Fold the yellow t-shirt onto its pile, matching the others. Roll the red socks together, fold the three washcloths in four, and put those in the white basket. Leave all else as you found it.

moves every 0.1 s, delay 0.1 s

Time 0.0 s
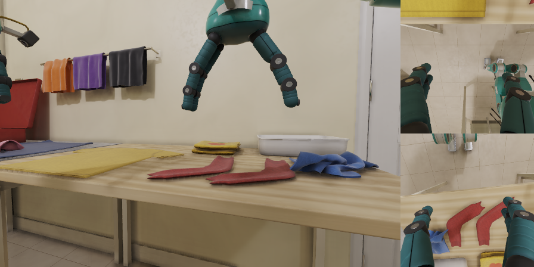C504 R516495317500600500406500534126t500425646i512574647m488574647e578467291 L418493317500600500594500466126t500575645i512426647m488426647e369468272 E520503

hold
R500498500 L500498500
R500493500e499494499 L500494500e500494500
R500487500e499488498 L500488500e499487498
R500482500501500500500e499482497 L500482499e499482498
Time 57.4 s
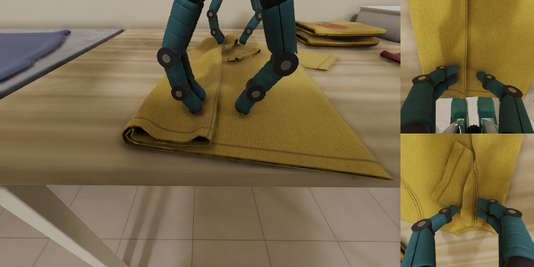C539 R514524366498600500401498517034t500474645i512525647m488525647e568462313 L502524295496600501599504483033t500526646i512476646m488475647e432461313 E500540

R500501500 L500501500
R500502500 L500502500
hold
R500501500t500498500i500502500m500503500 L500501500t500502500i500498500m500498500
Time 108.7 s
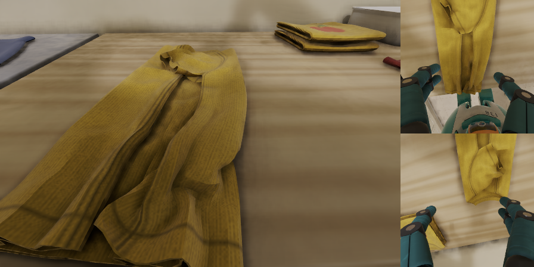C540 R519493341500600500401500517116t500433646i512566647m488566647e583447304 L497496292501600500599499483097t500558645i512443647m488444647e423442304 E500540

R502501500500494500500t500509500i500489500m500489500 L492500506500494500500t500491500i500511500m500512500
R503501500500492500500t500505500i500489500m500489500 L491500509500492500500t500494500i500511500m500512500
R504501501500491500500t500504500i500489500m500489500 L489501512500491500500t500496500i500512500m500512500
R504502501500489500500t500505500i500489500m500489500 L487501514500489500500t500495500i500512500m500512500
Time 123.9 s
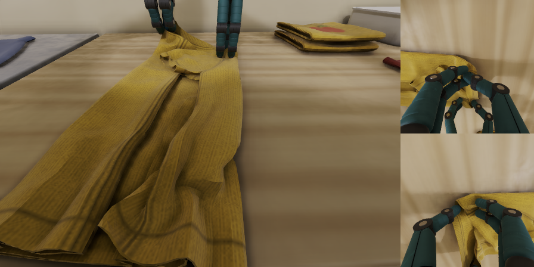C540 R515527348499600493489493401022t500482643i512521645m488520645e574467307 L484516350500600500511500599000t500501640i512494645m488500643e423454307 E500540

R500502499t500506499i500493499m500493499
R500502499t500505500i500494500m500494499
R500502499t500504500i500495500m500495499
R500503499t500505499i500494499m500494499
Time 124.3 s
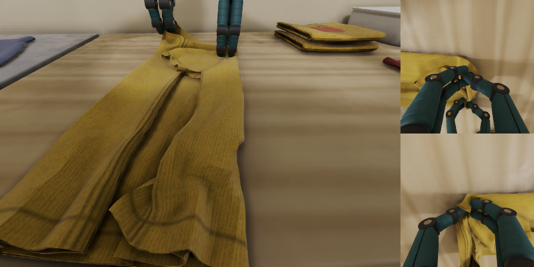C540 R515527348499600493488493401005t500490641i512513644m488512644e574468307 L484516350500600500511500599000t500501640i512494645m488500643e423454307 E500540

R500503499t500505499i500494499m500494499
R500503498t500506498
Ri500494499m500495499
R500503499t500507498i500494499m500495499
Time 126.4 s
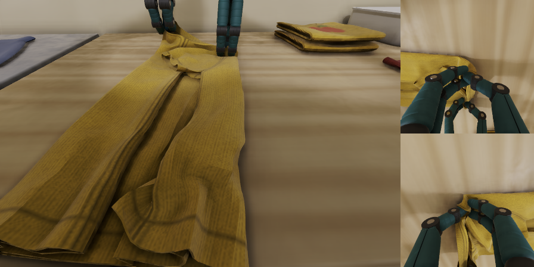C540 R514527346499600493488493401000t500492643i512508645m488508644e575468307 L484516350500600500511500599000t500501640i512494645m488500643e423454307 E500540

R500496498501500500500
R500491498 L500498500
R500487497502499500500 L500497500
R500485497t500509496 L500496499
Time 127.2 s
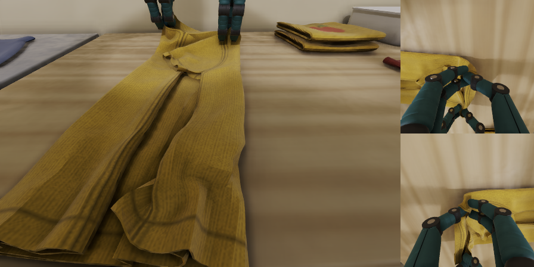C540 R514518344499600497489497401000t500492643i512508645m488508645e578463307 L484513350501600500511500599000t500501640i512494645m488500643e423453306 E500540

R500484495502500500500 L500489494501500500500
R499485494502500500500 L499487493
R499486493502500499500 L499485492501500500500
R499486493502500499500 L499485492501500500500
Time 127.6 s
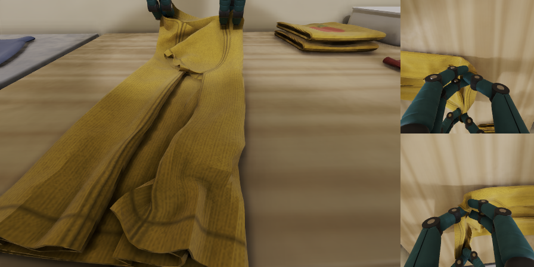C540 R514510342500600501489501401000t500492643i512508645m488508645e580459306 L484508347500600502511498599000t500501640i512494645m488500643e420449305 E500540

R499485492502500500500 L499485491501500500500
R499485492502500500500 L499486490502500499500
R499486491502500500500 L499487490502500499500
R499487490502500499500 L499487490502500500500
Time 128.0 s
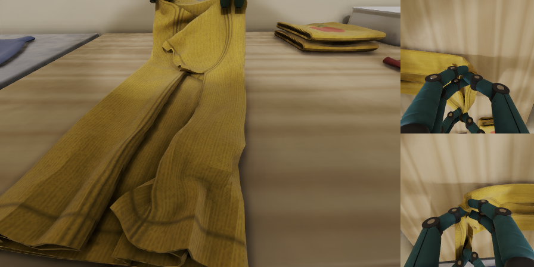C540 R514504339500600504489504401000t500492643i512508645m488508645e581457306 L483502344501600504511496599000t500501640i512494645m488500643e418446304 E500540

R499487489503500499500e502489499 L499486489502500500500
R499487489503500500500 L499487488502500500500
R499490490502500500500 L498489489502500500500
R499492491501500500500 L499492491502500500500
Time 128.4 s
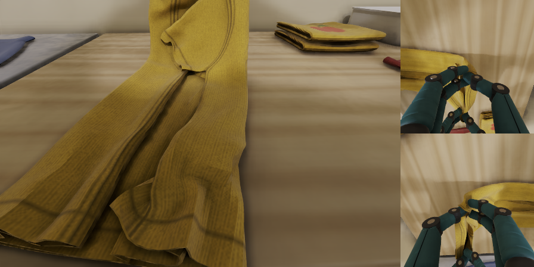C540 R516498333501600508489508401000t500492643i512508645m488508645e585453304 L485496338501600508512492599000t500501640i512494645m488500643e417443302 E500540

R499494494 L499494494
R500496496 L500496496
R500498498501500500500 L500498498500500500500
hold
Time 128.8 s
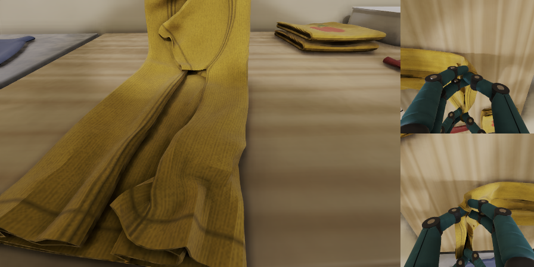C540 R515495330501600509489509401000t500492643i512508645m488508645e585451304 L485493335501600510512490599000t500501640i512494645m488500643e415441301 E500540

hold
hold
hold
B496500500
B484502500
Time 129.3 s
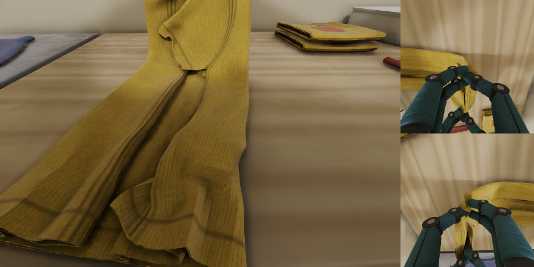C540 R515495330501599510489510401000t500492643i512508645m488508645e586451304 L485493335501600510512490599000t500501640i512494645m488500643e415441301 E500540

B469504500
R499498496 B456505500
B449505500
B449505501
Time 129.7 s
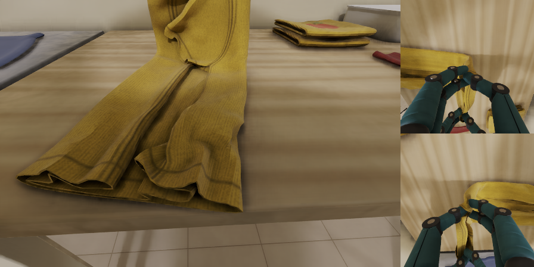C539 R510496329501600510489510401000t500492643i512508645m488508645e581451302 L480493333501600509511490599000t500501640i512494645m488500643e411441299 E500540

B456505501
B467504500
B483502500
L501502503500500500500
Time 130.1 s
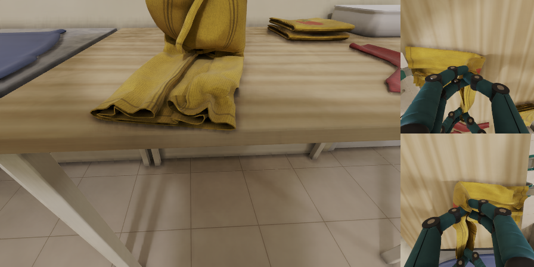C539 R512491335501599510489510401000t500492643i512508645m488508645e582447310 L482488340501599510511490599000t500501640i512494645m488500643e412437306 E500540

hold
hold
hold
hold
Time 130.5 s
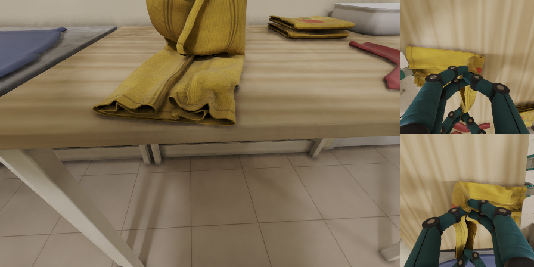C541 R513496328501600510489510401000t500492643i512508645m488508645e584452302 L483493333501599510511490599000t500501640i512494645m488500643e413442298 E500540

hold
hold
hold
hold
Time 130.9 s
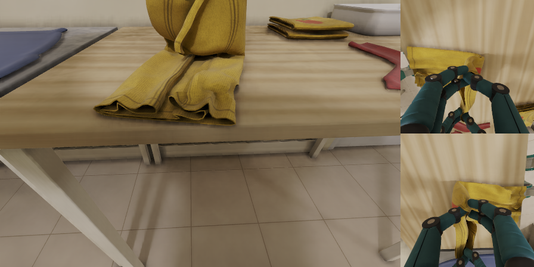C540 R513496328501599510489510401000t500492643i512508645m488508645e584452302 L483493332501599510511490599000t500501640i512494645m488500643e414442298 E500540

hold
hold
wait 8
R500500499 L500501498
R499501497501500500500 L499501496501500500500
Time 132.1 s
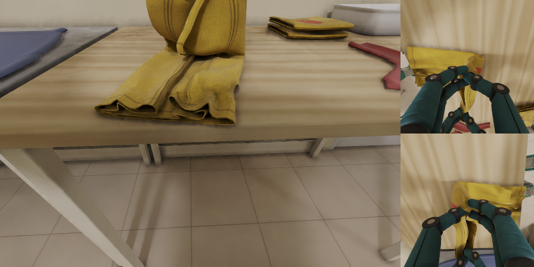C540 R513496328501599510489510401000t500492643i512508645m488508645e584452302 L483493332501599510511490599000t500501640i512494645m488500643e414442298 E500540

R499502494502500500500 L499502493502500500500
R499503492503500500500 L499504490503500500500
R498504490503500499500 L498506488503500499500
R497505488504501499500 L497507486504500499500
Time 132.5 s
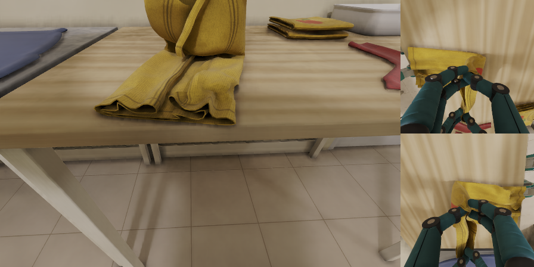C540 R513497326501599513489513401000t500492643i512508645m488508645e584452302 L483494330501599513511487599000t500501640i512494645m488500643e412442297 E500540

R496506487504500499500 L497507484504500500500
R497507487504500499500 L498508484504500500500
R498507487504500500500 L499508485504500499500
R498507487504500500500 L498509485504500499500
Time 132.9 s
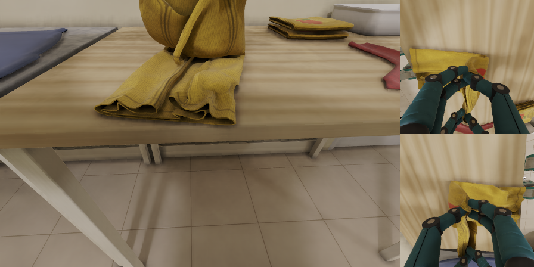C540 R512499320502598519489519402000t500492643i512508645m488508645e584453302 L482498323502598519511481597000t500501640i512494645m488500643e408443295 E500540

R498507487504501499500 L497509485504500500500
R497508487504501499500 L498509486504500500500
R498509487504500499500 L498510486504500499500
R498510487504500499500 L498511486504500499500
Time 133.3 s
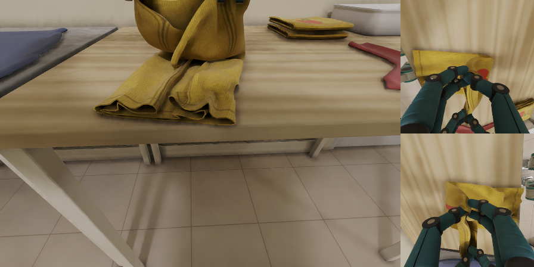C540 R511502315503597525489525404000t500492643i512508645m488508645e583454302 L481501317503597526511474596000t500501640i512494645m488500643e405444294 E500540

R498510487504500500500 L498511486504500500500
R498510488504500500500 L498511487504500500500
R498511488504500499500 L499512487503500500500
R498512487504500499500e494497502 L498512487503500500500
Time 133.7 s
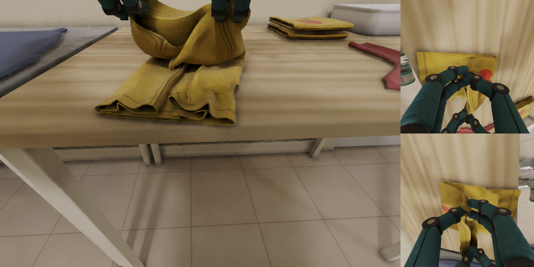C540 R510507309503595531489532406000t500492643i512508645m488508644e582456303 L480506311504595532511468594000t500501640i512494645m488500643e403446294 E500540

R498512487504500500500e493490501 L498512488504500499500
R498511488504500500500e493496502 L498512488504500499500
R499510489503500500500e492502502 L499511490503500500500e502505501
R500509491503500499500 L499509492503500500500e503503502
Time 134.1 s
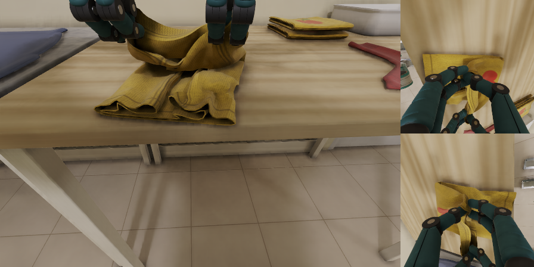C540 R509512304504593537489538408000t500492643i512508645m488508644e578455304 L479511305505593537510463592000t500501640i512494645m488500643e403449294 E500540

R499506494 L500506495e502501501
R499504496501500500500 L500504496501500500500e501502501
R500502498
L500502499
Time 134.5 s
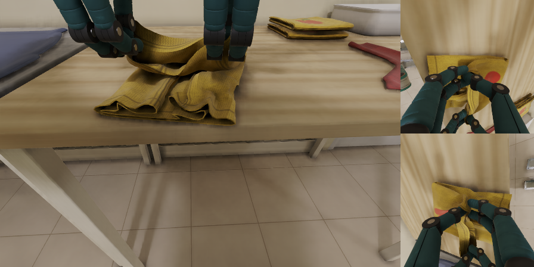C541 R503516305505591540489541409000t500492643i512508645m488508644e570457307 L473515307505591540511459591000t500501640i512494645m488500643e398451300 E500540

hold
hold
hold
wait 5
L500500498499500500500
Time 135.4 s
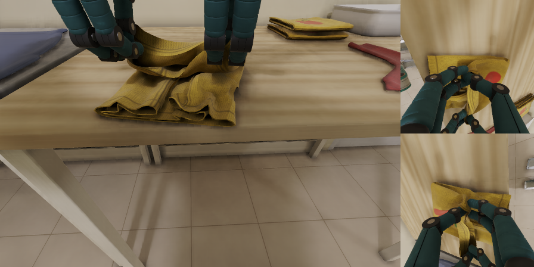C541 R503517304505591540489541409000t500492643i512508645m488508644e570458307 L473516307505591540511460591000t500501640i512494645m488500643e398452300 E500540

R499501500501500500500 L499501496498500500500
R499502499502500500500 L499502493496500500500
R499502498502500499500e496494502 L499503491495500501500
R499502498502500499500e493490501 L499504490494500501500
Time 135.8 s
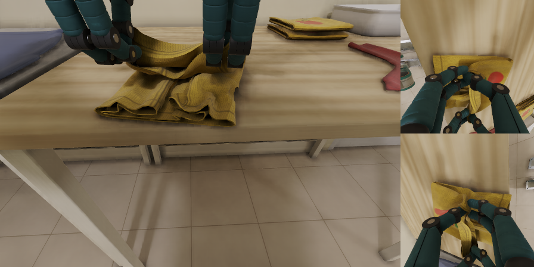C541 R503517304505591542489542410000t500492643i512508645m488508644e569458307 L473517304505593536511464592000t500501640i512494645m488500643e398452300 E500540

R499502498502500500500e494492500 L499504489494500501500
R499502498502500500500e497496501 L499503489494500500500
R499503499502500500500e496500501 L499504489494500500500
R499503499502500500500 L499503490494500501500
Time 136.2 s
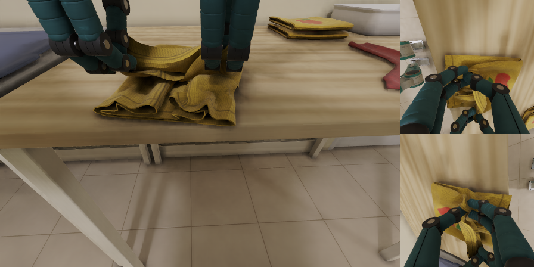C540 R508517299505589545490545411000t500492643i512508645m488508644e573453305 L478517295504596528511472595000t500501640i512494645m488500643e404451295 E500540

R499502498502500500500 L499503490495500501500
R499502498 L499503492496500501500
R499501499501500499500 L500502495497500500500
R500501500 L500501498498500500500
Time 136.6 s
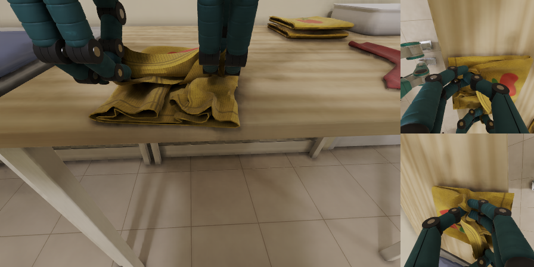C540 R508517299505588547490547412000t500492643i512508645m488508644e571453305 L478518291502598521511479597000t500501640i512494645m488500643e404452295 E500540

hold
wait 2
Rt500507497i500495498m500495498 Lt500485491i500518491m500510494
Rt500499500i500502500m500502500 Lt500498498i500506496m500499499
Rt500489502i500510502m500510502 Lt500513504i500492501m500486503
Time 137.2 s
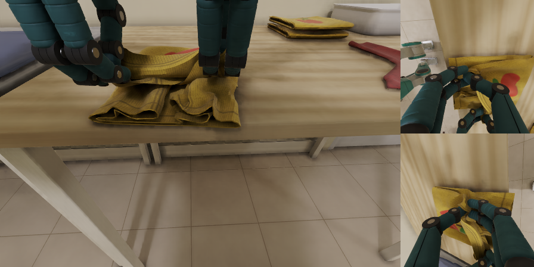C540 R508517299506588547490548413000t500492643i512508645m488508644e570453305 L478518291502598520511480597000t500501640i512494645m488500643e404452295 E500540

Rt500486502i500512502m500513502 Lt500519505i500487501m500482503
Rt500486502i500512502m500512502 Lt500521506i500486502m500484504
Rt500493501i500506501m500507501 Lt500513503i500491501
Rt500498500 Lt500504501i500497501m500496501
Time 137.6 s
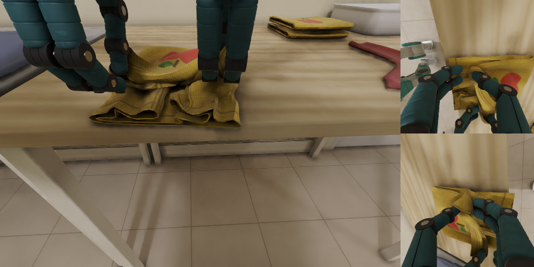C540 R508517299506588547490548413024t500478645i512520647m488520646e570453305 L478518291502598520511480597019t500519645i512482646m488483646e404452295 E500540

hold
hold
Lt500499500
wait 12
R500500499 L500500499
R500500497499500501500 L500500498499500500500
R499499495497500501500 L500500497
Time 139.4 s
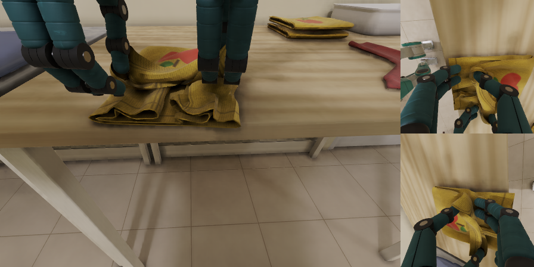C540 R508517299506588547490548413026t500478645i512521647m488521647e570453305 L478518291502598520511480597022t500520646i512481647m488481647e404452295 E500540

R499499493495500501500 L500499497498500500500
R499499491494500501500 L499499496497500501500
R499499490494500501500 L499500495497500501500
R499499490494500501500 L500500494497500500500
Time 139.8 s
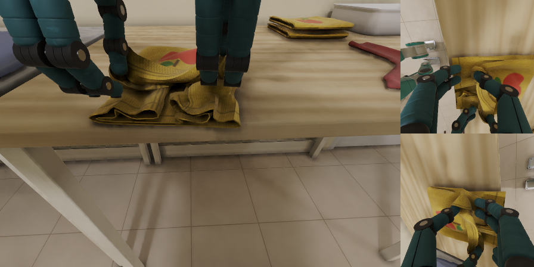C540 R508517296504591542490542410026t500478645i512521647m488521647e571454305 L478518289502599517511483598022t500520646i512481647m488481647e404452295 E500540

R499499490494500501500 L500499494497500500500
R499500490494500501500 L499499494497500500500
R499500490493500501500 L499499494497500500500
R499499490493500501500 L499499495497500501500
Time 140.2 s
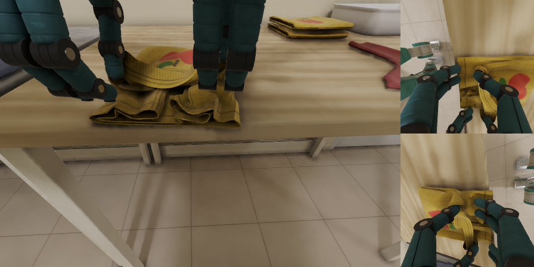C540 R507517291503594533489533406026t500478645i512521647m488521647e572454305 L478518287502599512511487599022t500520646i512481647m488481647e404452295 E500540

R499499490493500500500 L500499494496500501500e502495500
R498500489493499501500 L500499494496500500500e500495499
R498500489493499501500 L499499494497500500500e499498499
R499500489492500501500 L499499494497500501500
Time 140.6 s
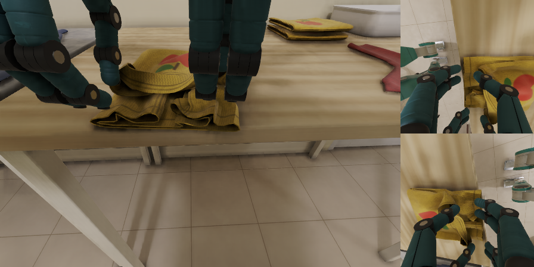C541 R500519289502598522488522403026t500478645i512521647m488521647e567458308 L471520288501600506512493599022t500520646i512481647m488481647e398453300 E500540

R499498491493500501500 L500497494496501501500
R499500491494500501500 L499498494496500500500
R499500492495500500500 L499498495497500500500
R499500494496500500500 L499499496
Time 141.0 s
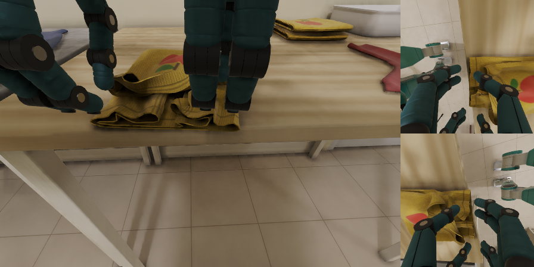C541 R500519285501599512488512401026t500478645i512521647m488521647e568459307 L471519285500600501512499599022t500520646i512481647m488481647e398453300 E500540

R500500497497500500500 L500500498499500500500
R500500499
hold
hold
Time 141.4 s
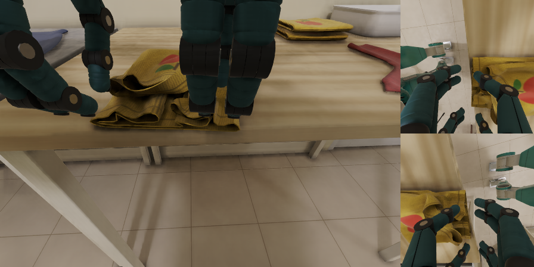C541 R500519283501600508488508401026t500478645i512521647m488521647e568459307 L471519284500600500513500599022t500520646i512481647m488481647e398453300 E500540

hold
hold
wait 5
R500499500 L500499500t500504500i500496500m500496500
R500498500499500500500 L500497500t500509500i500491500m500491500
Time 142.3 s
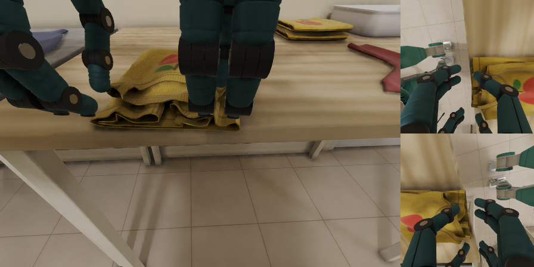C541 R500519283501600508488508401026t500478645i512521647m488521647e568459307 L471519284500600500513500599022t500520646i512481647m488481647e398453300 E500540

R501496500 L500496500
R501494501499500501500 L500495500
R500492501498500501500 L499492500
R500491501497500500500t500496500i500504500m500504500 L498490501
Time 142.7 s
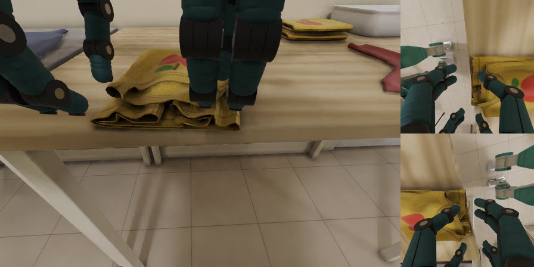C541 R500516284500600507488507401026t500478645i512521647m488521647e569458307 L470517284500600500513500599039t500529646i512472647m488473647e397452299 E500540

R500490502497500500500t500487500i500513500m500513500 L497490501
R501489502497500500500t500479500i500521500m500520500 L497489501
R501489503497500500500t500474500i500526499m500526500 L497489501
R500490503497500500500t500473500i500528499m500528500 L496489502
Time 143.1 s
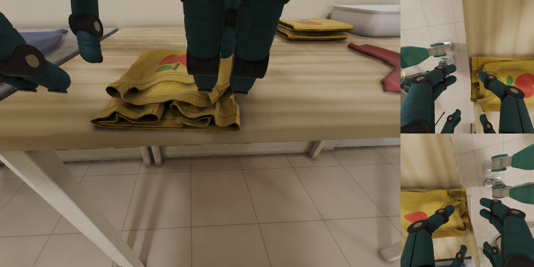C541 R500512284500600502488502401055t500463645i512535647m488535647e571456307 L469512284500600500513500599040t500529646i512472647m488472647e396449298 E500540

R500490504t500472500i500529499m500529499 L495490503
R500490505t500475500i500522501m500522500 L494490504
R500491505t500482500m500514500 L492490506
R500491506t500492500i500509500m500510500 L491490507
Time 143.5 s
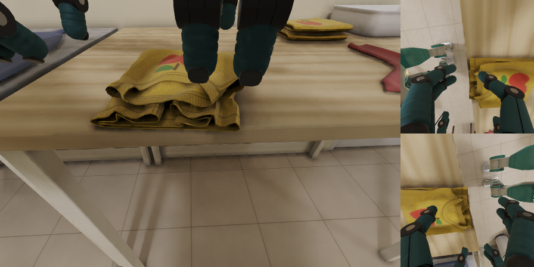C541 R500507286500600500488500401120t500430646i512567647m488567647e572454306 L467507286500600500512500599040t500529646i512472647m488472647e393446296 E500540

R500491508t500497499i500505499 L490490508
R500491509 L489490510
R500492510 L488491511
R500492511 L486491512
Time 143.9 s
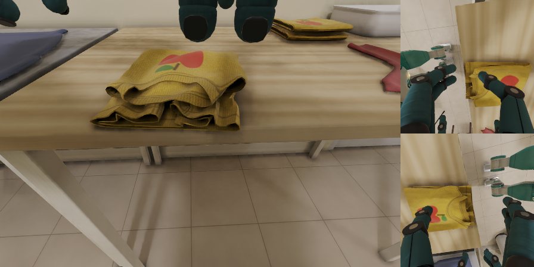C541 R500504290500600500488500401126t500425645i512573647m488574647e573452306 L462503290500600500513500599040t500529646i512472647m488472647e388444292 E500540

R500492512 L485491514
R500492513 L484491515
R500492514 L483491516
R500492514 L482491517
